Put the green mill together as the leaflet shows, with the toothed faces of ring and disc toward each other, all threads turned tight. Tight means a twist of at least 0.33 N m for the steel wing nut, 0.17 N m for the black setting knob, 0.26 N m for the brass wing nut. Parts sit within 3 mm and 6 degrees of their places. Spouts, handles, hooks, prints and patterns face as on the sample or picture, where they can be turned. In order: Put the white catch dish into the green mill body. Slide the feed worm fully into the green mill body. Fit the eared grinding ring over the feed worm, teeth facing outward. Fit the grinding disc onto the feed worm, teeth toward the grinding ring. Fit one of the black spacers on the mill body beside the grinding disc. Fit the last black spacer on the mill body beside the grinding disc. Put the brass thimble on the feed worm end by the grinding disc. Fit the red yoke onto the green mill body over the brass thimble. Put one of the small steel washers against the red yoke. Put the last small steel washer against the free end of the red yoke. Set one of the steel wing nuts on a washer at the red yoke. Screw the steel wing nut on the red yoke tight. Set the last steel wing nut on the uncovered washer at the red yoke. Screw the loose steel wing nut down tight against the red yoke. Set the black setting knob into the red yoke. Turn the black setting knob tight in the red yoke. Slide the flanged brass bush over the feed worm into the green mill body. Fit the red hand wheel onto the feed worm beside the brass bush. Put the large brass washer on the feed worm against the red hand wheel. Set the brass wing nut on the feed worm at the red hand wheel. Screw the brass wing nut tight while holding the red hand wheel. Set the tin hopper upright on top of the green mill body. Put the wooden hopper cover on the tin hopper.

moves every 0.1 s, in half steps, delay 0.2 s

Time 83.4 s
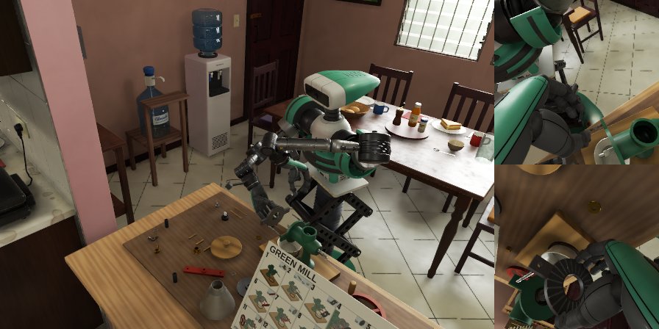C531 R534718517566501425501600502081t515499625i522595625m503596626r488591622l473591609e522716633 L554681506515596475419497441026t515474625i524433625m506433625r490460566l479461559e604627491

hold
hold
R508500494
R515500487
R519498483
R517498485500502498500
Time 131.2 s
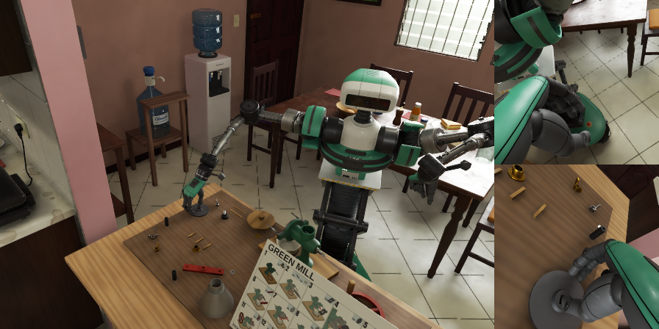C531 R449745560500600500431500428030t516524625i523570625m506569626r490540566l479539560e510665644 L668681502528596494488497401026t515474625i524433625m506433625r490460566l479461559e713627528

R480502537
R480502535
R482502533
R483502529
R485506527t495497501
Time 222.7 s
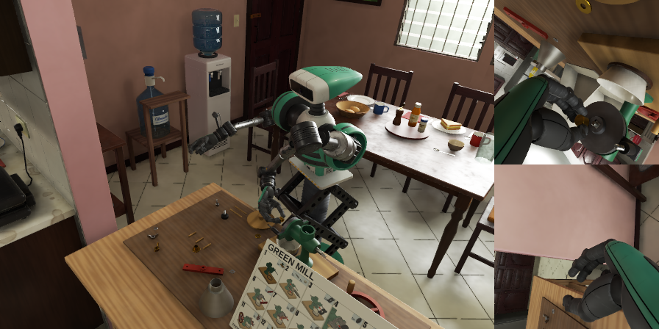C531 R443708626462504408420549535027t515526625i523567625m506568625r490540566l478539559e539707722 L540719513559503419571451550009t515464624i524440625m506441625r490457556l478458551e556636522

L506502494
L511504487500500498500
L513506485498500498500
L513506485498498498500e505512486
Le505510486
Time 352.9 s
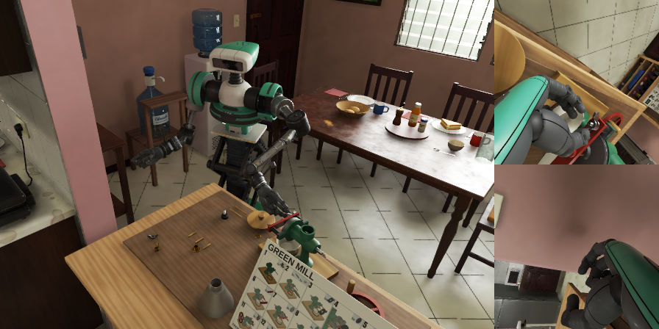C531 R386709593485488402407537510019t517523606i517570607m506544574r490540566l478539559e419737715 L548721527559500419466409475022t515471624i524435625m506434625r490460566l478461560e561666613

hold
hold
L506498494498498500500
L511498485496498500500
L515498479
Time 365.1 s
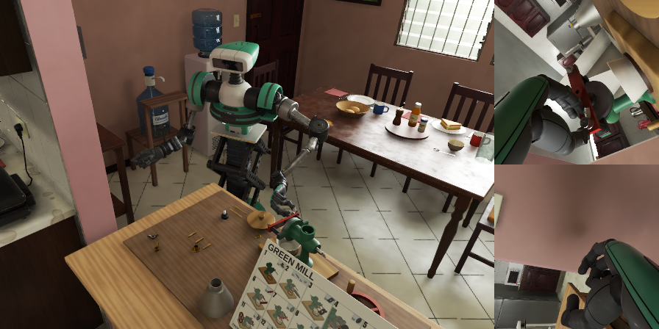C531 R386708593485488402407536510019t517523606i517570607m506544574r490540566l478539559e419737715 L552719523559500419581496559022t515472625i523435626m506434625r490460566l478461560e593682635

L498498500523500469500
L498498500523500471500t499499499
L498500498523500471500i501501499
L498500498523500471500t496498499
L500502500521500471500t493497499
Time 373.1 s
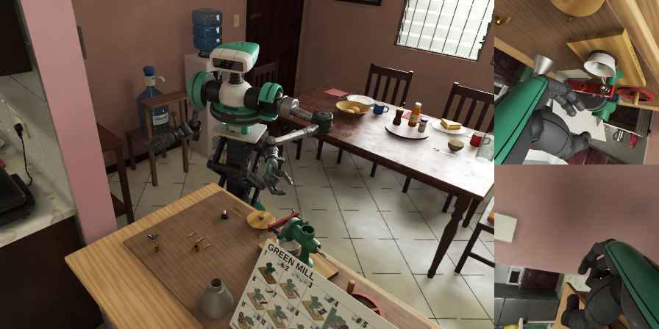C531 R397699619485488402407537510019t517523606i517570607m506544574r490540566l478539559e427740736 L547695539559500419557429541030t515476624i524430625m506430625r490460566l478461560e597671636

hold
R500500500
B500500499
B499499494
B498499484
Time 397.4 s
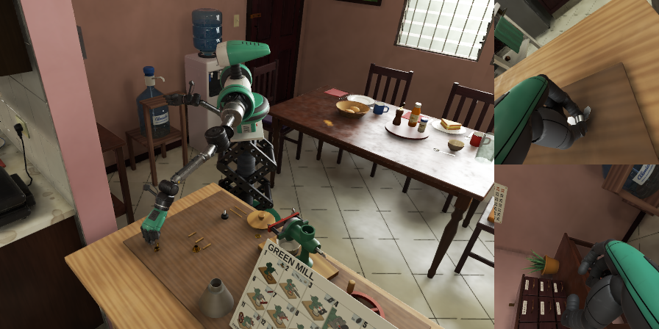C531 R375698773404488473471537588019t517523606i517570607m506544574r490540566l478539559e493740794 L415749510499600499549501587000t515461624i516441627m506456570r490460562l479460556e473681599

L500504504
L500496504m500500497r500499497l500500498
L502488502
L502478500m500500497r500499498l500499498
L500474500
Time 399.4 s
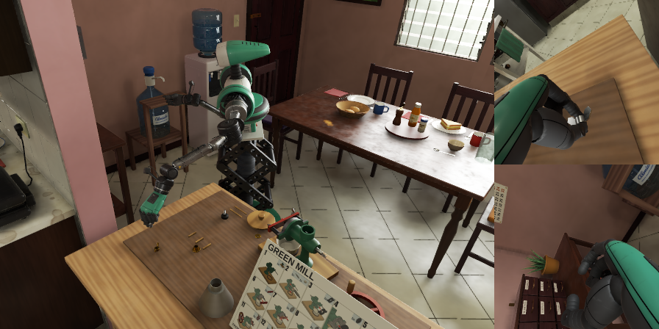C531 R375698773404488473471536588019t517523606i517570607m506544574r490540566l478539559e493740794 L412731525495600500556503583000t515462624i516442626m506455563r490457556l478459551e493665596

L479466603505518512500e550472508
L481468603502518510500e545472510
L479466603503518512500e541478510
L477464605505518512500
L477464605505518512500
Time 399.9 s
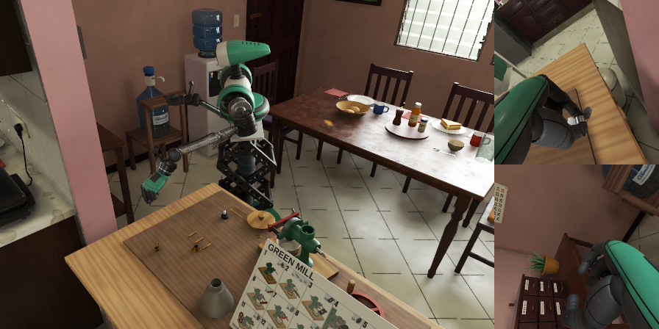C531 R375698773404488473471536588019t517523606i517570607m506544574r490540566l478539559e493740794 L406723552485599503568508573000t515462624i516442626m506455563r490457556l478459551e507657598

L477464603503518512500
L479466603503518512500
L479466603502520510500
L479466603502520510500
L479466601503518512500
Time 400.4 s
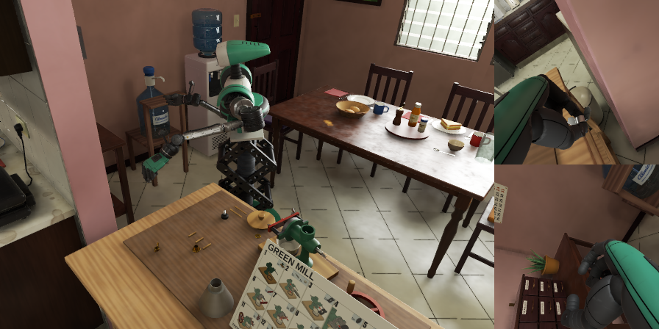C531 R375698773404488473471536588019t517523606i517570607m506544574r490540566l478539559e493740794 L400714579476597508578514561000t515462624i516442626m506455563r490457556l478459551e513654600

L479468601503518512500
L477466601503518512500e500510498
L477466603502518510500e494516494
L479468601502518510500
L479466601503518512500
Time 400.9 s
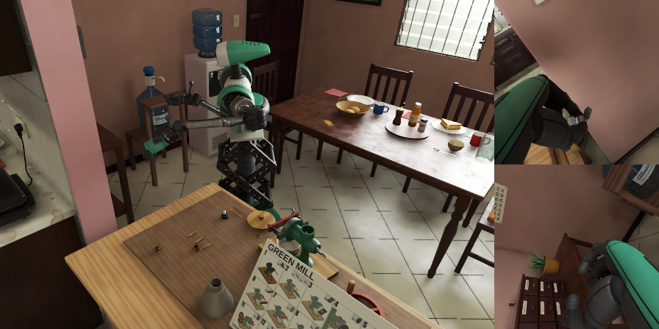C531 R375698773404488473471536588019t517523606i517570607m506544574r490540566l478539559e493740794 L394706603469594513584521550000t515462624i516442626m506455563r490457556l478459551e513655600

L479468601503518512500
L479466603503518512500
L477466603503518512500
L477466601502518510500t503487496i502514495
L479468601502518510500
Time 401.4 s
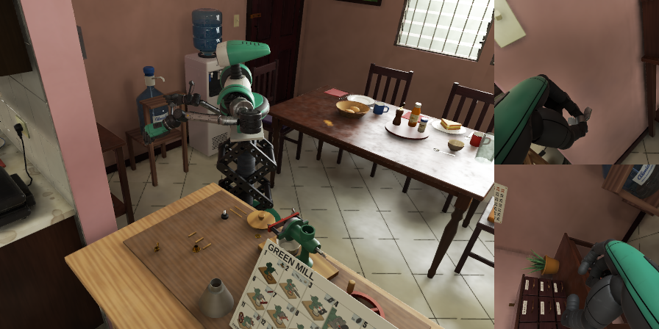C531 R375698773404488473471536588019t517523606i517570607m506544574r490540566l478539559e493740794 L388697630462590520589529536000t515462624i516442626m506455563r490457556l478459551e506658598

L479468601503518512500
L479468601503518512500
L477466601503518512500
L477466601503518512500
L479466601503518512500
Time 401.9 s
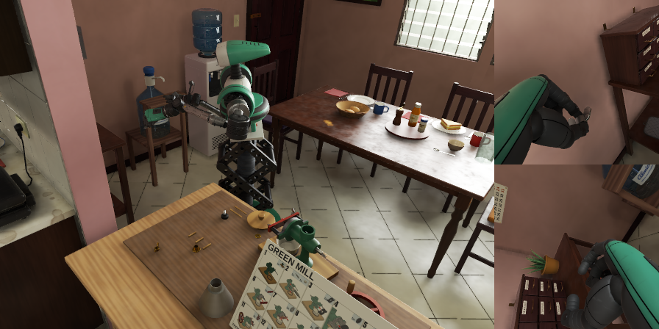C531 R375698773404488473471536588019t517523606i517570607m506544574r490540566l478539559e493740794 L382689656458586528590537523000t517462625i516443626m506455563r490457556l478459551e490665596

L479466601503518512500e409528518
L479468599503518512500e409526524
L479468597503518512500e413524528
L482472585502514510500t500487495e423518532
L485476569500512508500
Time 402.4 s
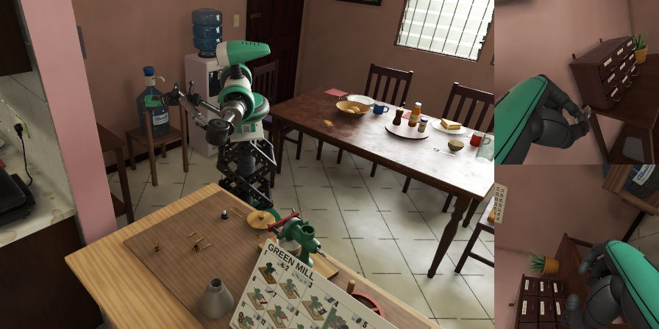C531 R375698773404488473471537588019t517523606i517570607m506544574r490540566l478539559e492740794 L375680685454581538588546508000t517462625i516443626m506455563r490457556l478459551e467673600

L492486540
hold
hold
hold
L500500500
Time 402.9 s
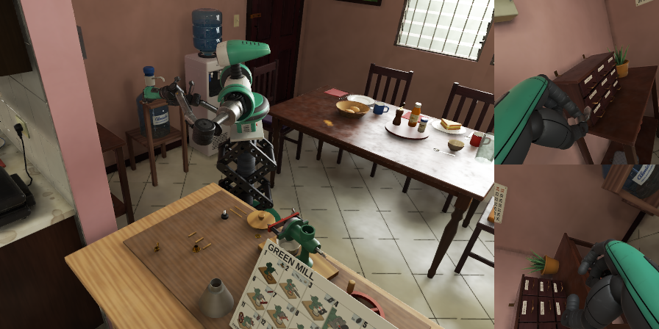C531 R375698773404488473471537588019t517523606i517570607m506544574r490540566l478539559e493739794 L373676695454579540587549503000t516462624i516443626m506455563r490457556l478459551e458675605

hold
B499501500
B494505500
B487511500
B479517500
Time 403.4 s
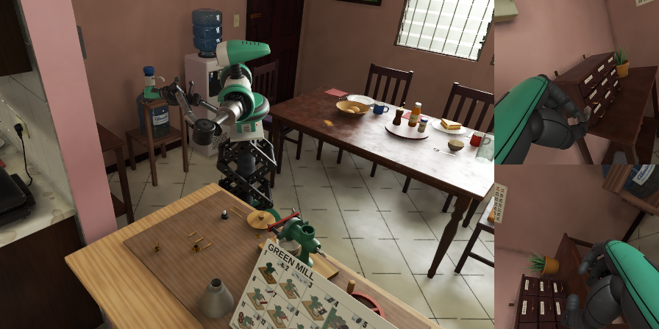C531 R375699773404488473471537588019t517523606i517570607m506544574r490540566l478539559e494739793 L373677694454579540587549503000t516462624i516443626m506455563r490457556l478459551e459675604

B472522500
B467526499
B463530499
B461532500
B459533500
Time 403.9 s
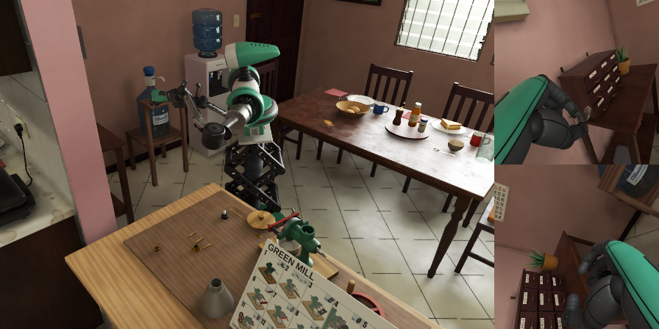C531 R390698762404488473471537588019t517523606i517570607m506544574r490540566l478539559e509739782 L388676683454579541587549503000t516462624i516443626m506455563r490457556l478459551e473675593

B458533500
B459533499
B461531500
B465529500
B470525500
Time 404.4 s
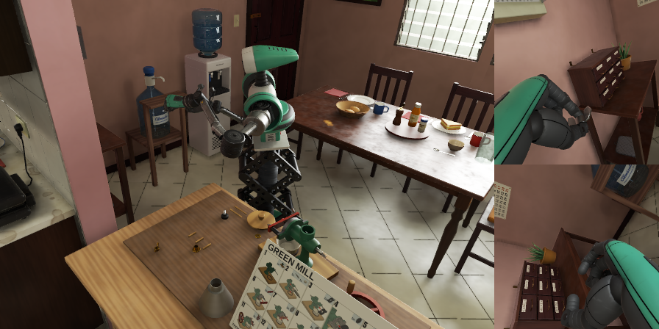C531 R412698745404488474471536589019t517523606i517570607m506544574r490540566l478539559e530739766 L410676666454579541587550503000t516462624i516443626m506455563r490457556l478459551e495675576

B476520499
B482514500
B489509500
B496504502
B498505511
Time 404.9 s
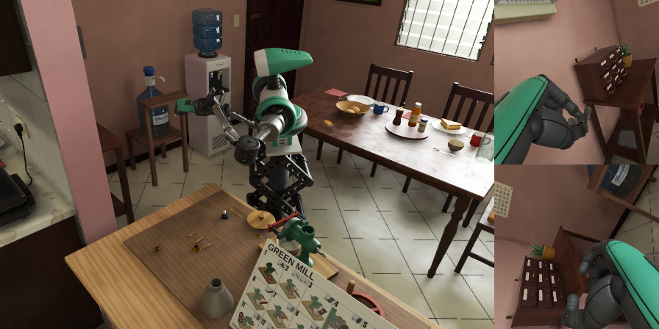C531 R425698735404488474471536589019t517523606i517570607m506544574r490540566l478539559e542739756 L423676657454579541587550503000t516462624i516443626m506455563r490457556l478459551e507675567

B497510528
B494517545
B492522559
B490526567
B489527570
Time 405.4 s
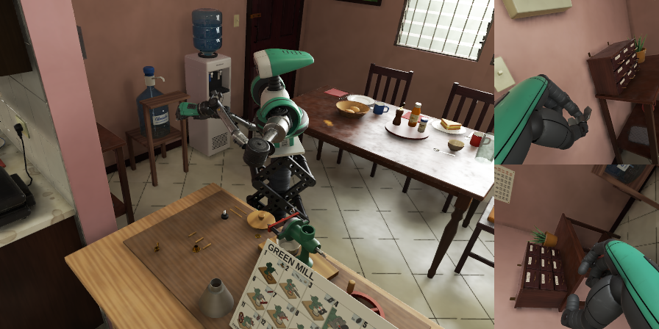C531 R421699715408488463461537584019t517523606i517570607m506544574r490540566l478539559e537739749 L428677637450579535586549513000t516462624i516443626m506455563r490457556l478459551e523675557

B490526568
B491523561
B494518549
B496512533
B498506516
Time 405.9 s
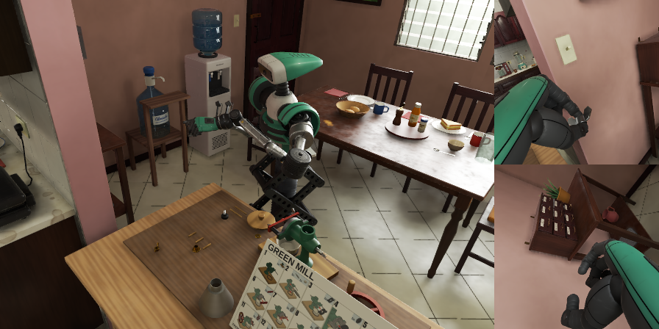C531 R425698672419488443443536574019t517523606i517570607m506544574r490540566l478539559e529739732 L449676598443579523581550532000t516462624i516443626m506455563r490457556l478459551e559675542

B499505512
B501509522
B501517540
B501523555
B500528565
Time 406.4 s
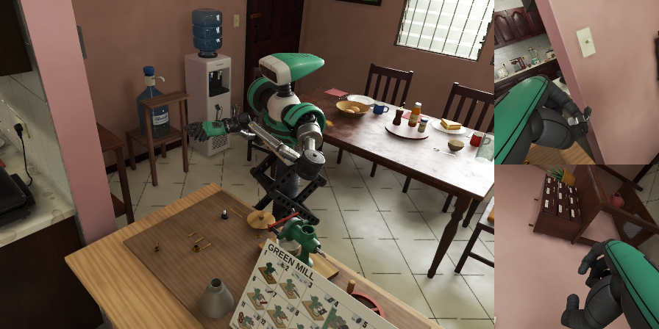C531 R427699654425488435435537567019t517523606i517570607m506544574r490540566l478539559e526739725 L459676582441579516577549540000t516462624i516443626m506455563r490457556l478459551e572675538

B500530570
B500529569
B500526563
B500521552
B500515537
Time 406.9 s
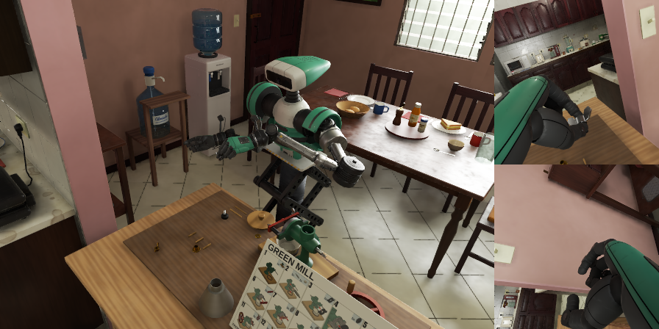C531 R441698608443488419421536550019t517523606i517570607m506544574r490540566l478539559e520739701 L490676546438579502565549557000t516462624i516443626m506455563r490457556l478459551e609675531

B500508519
B501505511
B504507518
B506513536
B508520552
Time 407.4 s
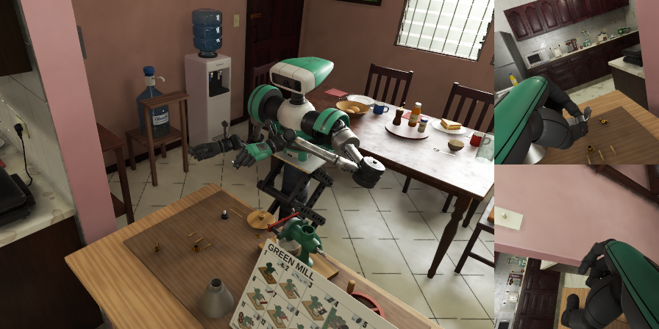C531 R447698595450488414418537543019t517523606i517570607m506544574r490540566l478539559e518739692 L500676537439579496560550562000t516462624i516443626m506455563r490457556l478459551e623675531

B510525563
B511527569
B510526570
B509524565
B508520555
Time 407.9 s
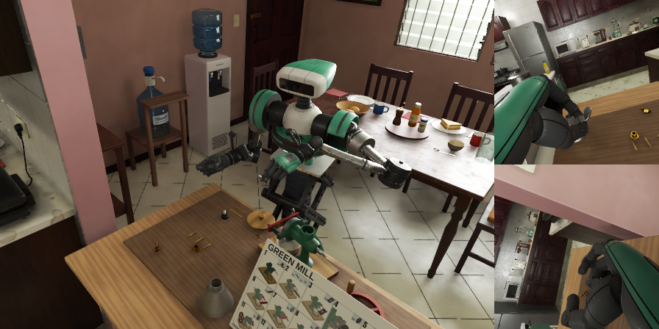C531 R467698557469488406410536525019t517523606i517570607m506544574r490540566l478539559e516739668 L531677512441579484546549574000t516462624i516443626m506455563r490457556l478459551e653675533

B506515541
B504509525
hold
Lt500486495
hold
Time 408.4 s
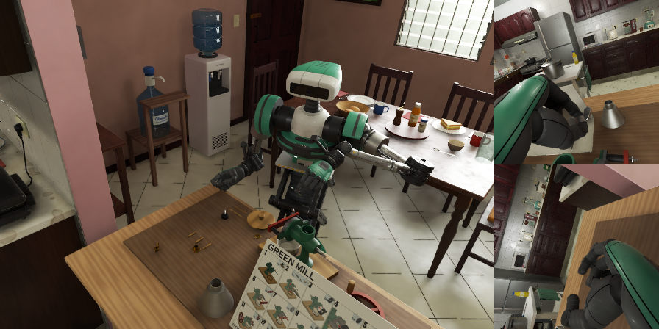C531 R483698538481488403408536514019t517523606i517570607m506544574r490540566l478539559e517739653 L552676501443579477536549579000t516462624i516443626m506455563r490457556l478459551e671675538

hold
hold
hold
hold
hold
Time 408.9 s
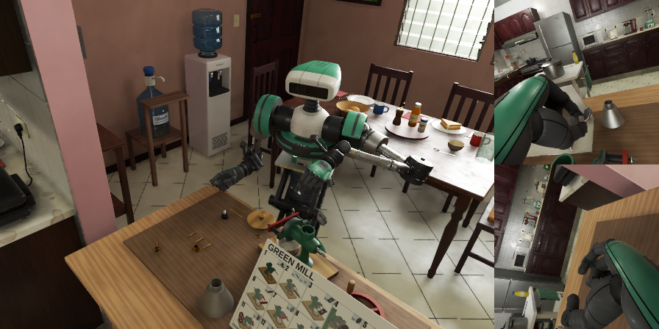C531 R482698539481488403408536514019t517523606i517570607m506544574r490540566l478539559e516739654 L552676502443579477536549579000t515462624i516442626m506455563r490457556l478459551e670675538

hold
Rt500498503i499503505 Lt502486495i502513496
Rt501490512i498513514
Rt500478517i498526516
Rt499470513i499528510
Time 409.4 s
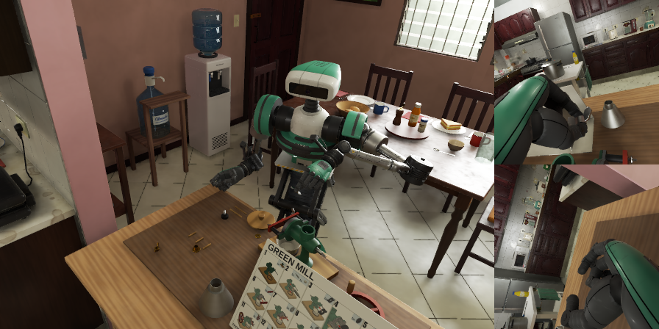C531 R482698539481488403408536514030t518517615i515580619m506544574r490540566l478539559e516739654 L551676502443579477536549579000t515461624i516442627m506455563r490457556l478459551e670675538

Rt500476505i500517503
Rt498486499i501509499
hold
hold
hold
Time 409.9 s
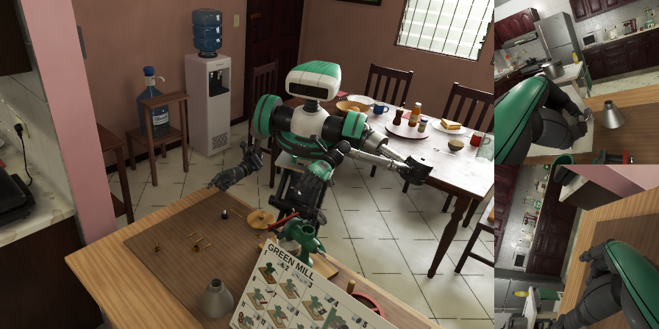C531 R482698539481488403408536514072t515488623i515605624m506544574r490540566l478539559e516739654 L551676502443579477536549579000t515461624i516442627m506455563r490457556l478459551e670675538

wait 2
R502498500t500503501i500499500 Lt503486495i502514495
R510490492504492498500t500510501i500494501 L498498498496506496500
R521480483506484496500t500515501i500489501 L494494496492512492500
R531470475510478496500t500513500i500490500 L490490494489520488500
R538464466514472493500t500511500e466496452 L486490495485526487500
R542460462516468493500t500512500i500492499e459492438 L484488493481528485500
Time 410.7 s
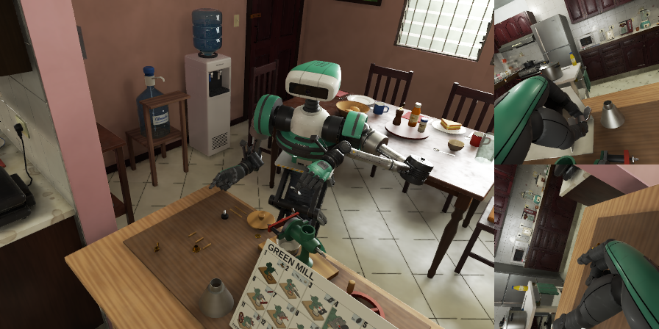C531 R486695536490492401408538506051t515502624i515592626m506544574r490540566l478539559e514739650 L550676501445581477545551573000t516462624i516443626m506455563r490457556l478459551e670674537

R544458462514466491500t500514500i500489500e463490432 L484488491479530485500
R546458462514466491500t500512500i500488500e468486425 L484488491479530487500
R546456462516466493500t500510500i500488500e472480419 L484488493480530491500
R544456460516466493500t500508500i500488500e476474415 L484486493478530493500
R544458460516466491500t500508500i500488500e464466420 L484488493476530495500
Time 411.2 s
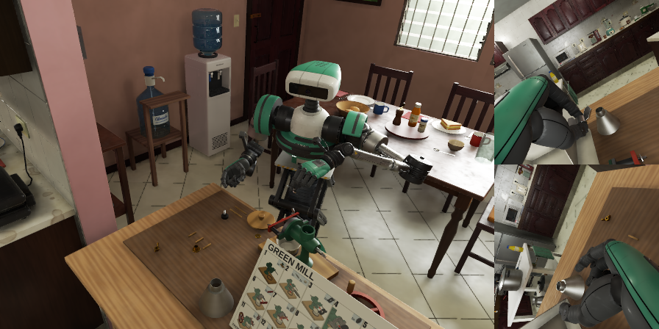C531 R499685526518505402412545486026t515520624i515577626m506544574r490540566l478539559e505736631 L546673499449583477568555549000t516462624i516443626m506455563r490457556l478459551e667672535

R544458460514468491500t500499500i500498500e454456422 L484490493474528497500
R544458460514468493500t500505499i500494499m500500498r500500499l501500499e460452424 L484490493472528499500
R544458460516466493500t500503500i500496500m500499500r500500501l501500500e461446430 L486488491470528501500
R544458460516466491500t500504500m500500501e469442431 L486488491470526505500
R542458460514468491500t500499500i500499500m500500501r500500501l500500501e477442437 L486490493468522507500
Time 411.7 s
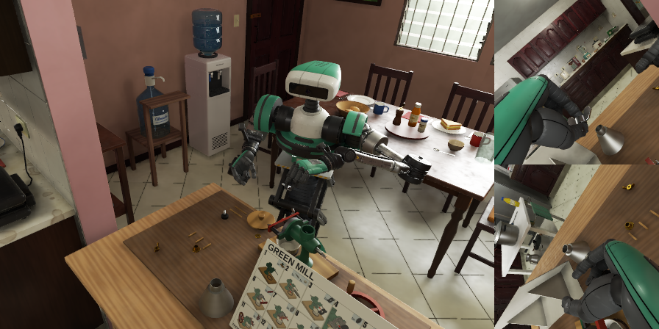C531 R512674515547515413422553467013t515527624i516565625m506544573r490540565l479539559e496725611 L542670497445578471578561516000t516462624i516443626m506455563r490457556l478459551e665672534

R542462462514470491500t500505499i500494498m500500499r500500499l500500499e475440445 L484492493468520509500
R537466468512474493500t500502500i499500500m500501500r499500500l500500501e480446455 L484488493469518511500
R525474477508480496500m500500501e485458469 L486490493471516513500
R513486487504488498500m500500501l500500501e491476484 L488492495475512513500
R504494496e494490496 L492494496480508509500
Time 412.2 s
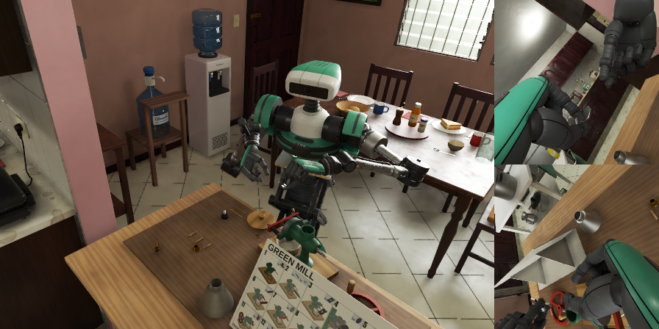C531 R523666507567520429435562456009t515530624i515563625m506544574r490540566l479539560e491711598 L537667494433564462572568486000t516462624i516443626m506455563r490457556l478459551e663675533

Rr501500500 L496498500488504505500
hold
L500498500
hold
R502498498
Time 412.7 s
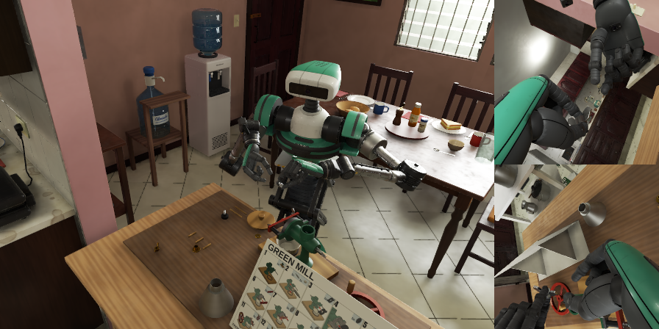C531 R523665507569521430436562455009t515530624i515564626m506544575r490540566l479539560e490710597 L536666493429557459569569477000t516462624i516443626m506455563r490457556l478459551e662678533

R510498490502498502500
R519496477504494504500
R530498467506492506500e499470476 L500500500
R536500462504492504500e491466480
R531504471502496502500e489472486
R521506481e494484492
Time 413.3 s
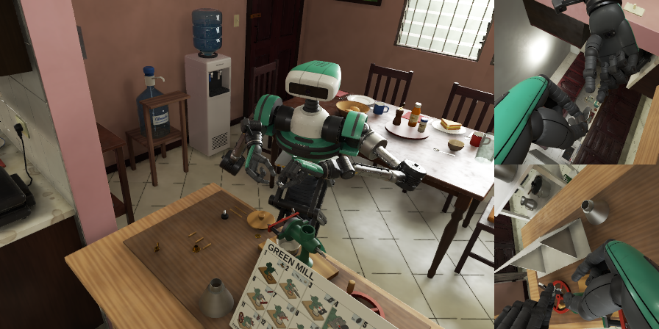C531 R528665501571525434436562454009t515530624i515564626m506544575r491540566l479539560e490705593 L536666493429557459569569477000t516462624i516443626m506455563r490457556l478459551e662678533

R510504492
R504500496 L500498502
hold
hold
Rt500503500i501496500
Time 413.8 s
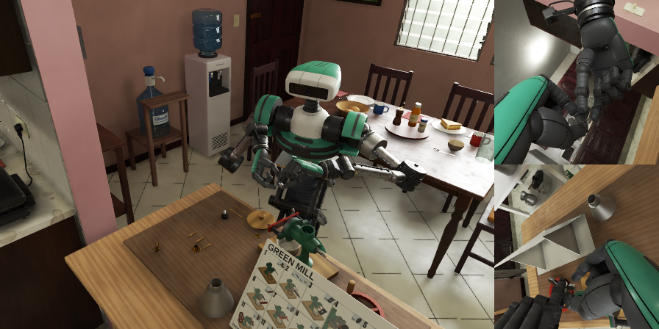C531 R532666498572525435436562454009t515530624i515564626m506544575r491540566l479539560e489703592 L536666493429557459569569477000t516462624i516443626m506455563r490457556l478459551e662678533

Rt500505500i501494500
Ri501494500
Rt499504500i500494500
Rt499504500i500494500
Rt500504500i501494500
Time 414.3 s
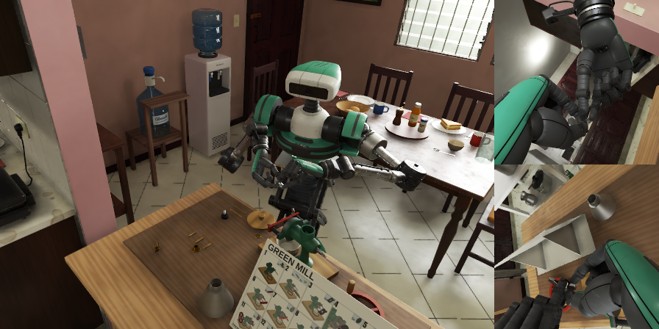C531 R532666498572525435436562454001t515534624i516558626m506543574r491540566l479539560e489703592 L536666493429557459569569477000t516462624i516443626m506455563r490457556l478459551e662678533

Rt500505500i501495499
Rt500503500i500497499
Rt501507498i501490497m500500499r500500499l500500499
Rt502515494i503483493m500500497r500500497l500500497 Lt500486495
Rt503521491i505477490l501500497
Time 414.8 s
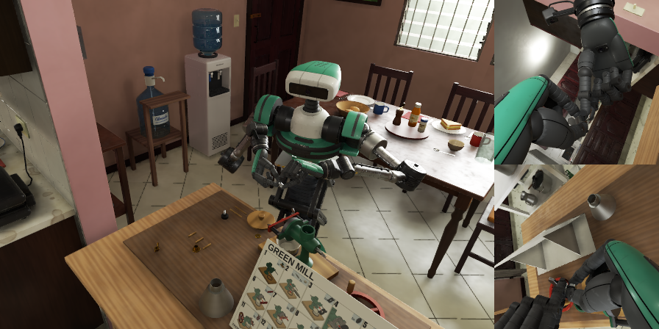C531 R532666498572525435436562454000t515538625i516553626m506544574r491540566l479539559e489703592 L536666493429557459569569477000t516462624i516443626m506455563r490457556l478459551e662678533

Ri504478490m500500497r500500497
R500498502t502521491i504478490m500500497r500500497l501501497
Rm500500497
Ri504477490m500500497r500500497l500500498
Rm500500497r499500497l500500498 Lt501489497i502510497
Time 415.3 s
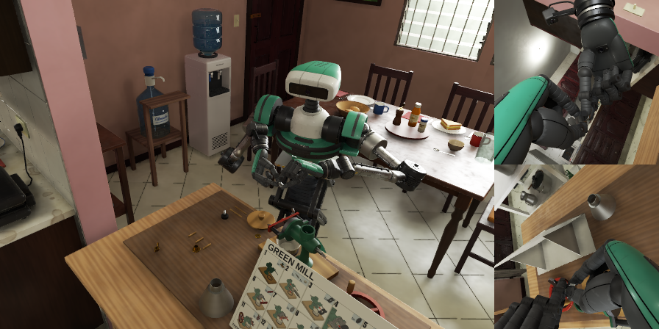C531 R532666498572525435436562454000t515539624i517552626m506544569r491540561l479540555e489703592 L536666493429557459569569477000t516462624i516442626m506455563r490457556l478459551e662678533

Lt500496499i500503499
Rm500500497r500501497l500501498 Lt500501500i500499500
Lt500501500i500499500
Lt500502500i500499500
Rt503521491m500501498r499501499l500501499 Lt500503500i500498500
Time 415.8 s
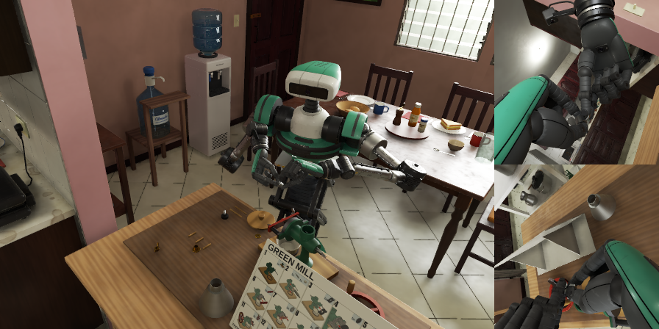C531 R532666498572525435436562454000t515539624i517552626m506544565r490541557l479540552e489703592 L536666493429557459569569477000t516463624i516440627m506455563r490457556l478459551e662678533

Lt499506500i499494499m500500502r500501501l500501501
Lt499510500i499491499r500501502l500501504
Ri504479490r500502499 Lt499507500i499494499m500501507r500502506l500501503
Lt500504500i500498500m500501504r500501504l501501506
Li500501500m500501507r500503504
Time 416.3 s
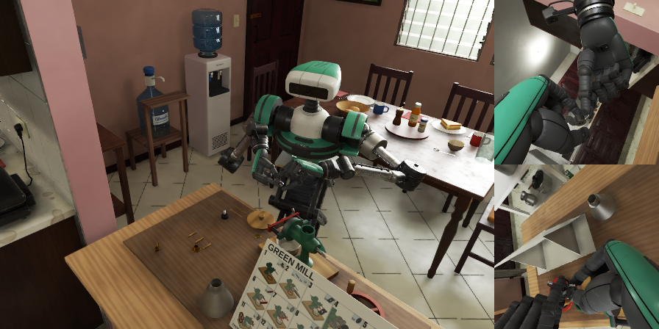C531 R532666498572525435436562454000t514538624i517551626m506545563r490542556l478541551e489703592 L536666493429557459569569477013t515472625i515432626m506456566r490458558l478460554e662678533

Lm500500505r500502503l501501504
Lm500500505r500501503l500500502
Ll500500501
Lr500500502
Lr500500502
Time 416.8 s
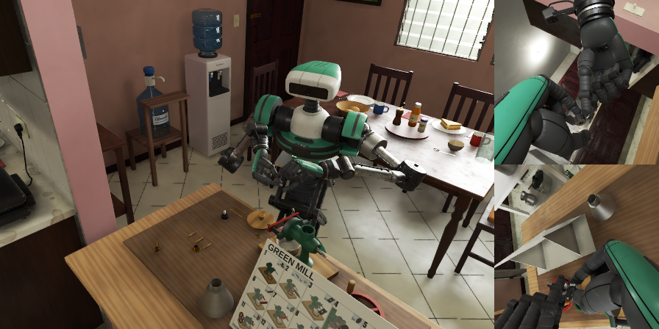C531 R532666498572525435436562454000t514539624i517552626m506545563r490543556l478541551e489703592 L536666493429557459569569477013t515473624i515433626m507457574r491461565l479461559e662678533

Li500501500r500499501
Lr499499501
L502500500
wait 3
L510492508
Rt505521491 L521482513
L531474519
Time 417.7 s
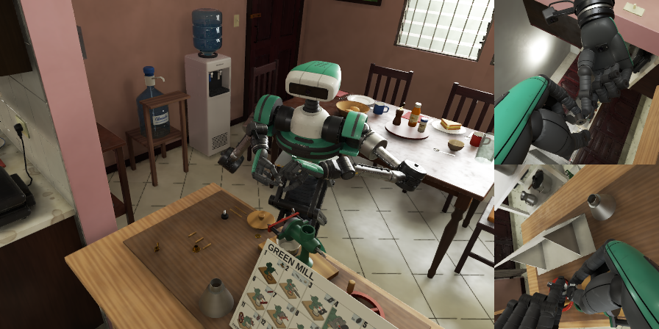C531 R532666498572525435436562454000t514539624i517552626m506545563r490543556l478541551e489703592 L536666493429557459569569477013t515473624i515434626m507457574r490460566l478461559e663678533

L535472520
L531474519
L525478515
L514488509
hold
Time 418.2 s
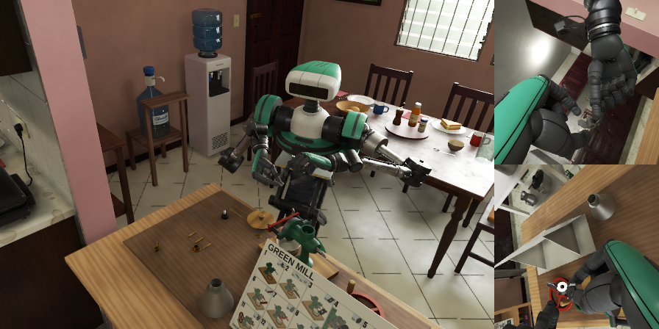C531 R532666498572525435436562454000t514539624i517552626m506545563r490543556l478541551e489703592 L544660498429557459569569477013t515473624i515434626m507457574r490460566l478461559e669675537

hold
hold
R488520505502500508500
R474542509505500516500
R461568514505500524500
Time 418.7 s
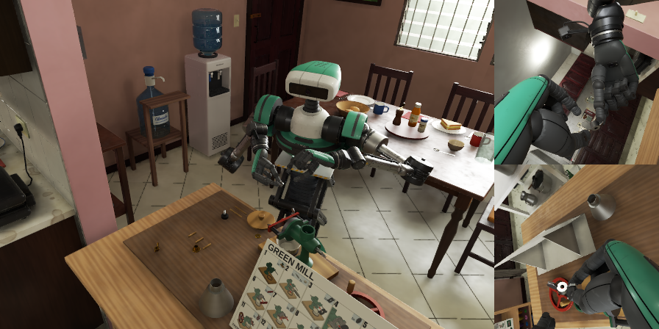C531 R531667498571527435435561454000t514539624i517552626m506545563r490543556l478541551e489703593 L545659498429557459569569477013t515473624i515434626m507457574r490460566l478461559e670675538

R453582516507500530500
R447590517508498534500
R447592517508498534500e464514554
R449594518508500534500
R447594519508500534500
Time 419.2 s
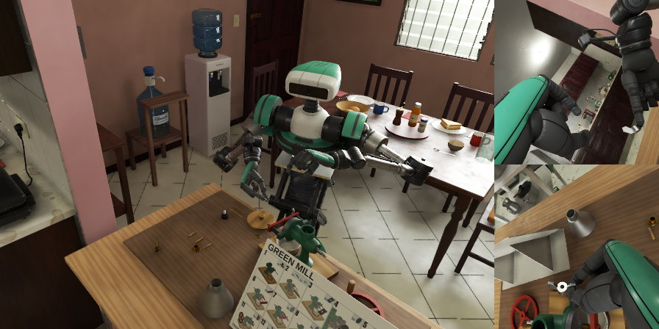C531 R517691502560550438420542457000t514539624i517552626m506545563r490543556l478541551e481708604 L545659498429557459569569477013t515473624i515434626m507457574r490460566l478461559e670675538

R447594519510500534500
R447594517510500534500
R449592516508500534500
R449594518508500534500e482504545
R449592518508500534500t506521492e484502541 L500498500
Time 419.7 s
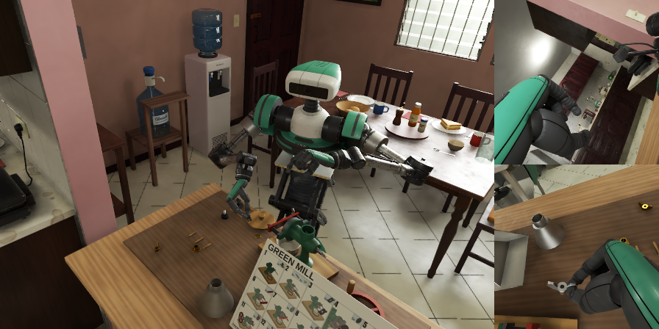C531 R504714506544568442411522459000t514539624i517552626m506545563r490543556l478541551e476712617 L545659498429557459569569477013t515473624i515434626m507457574r490460566l478461559e670675538

R451588516507500532500e490504535
R459576514507500526500e495506526
R469558511505500520500e497506518
R482532507503500512500
hold
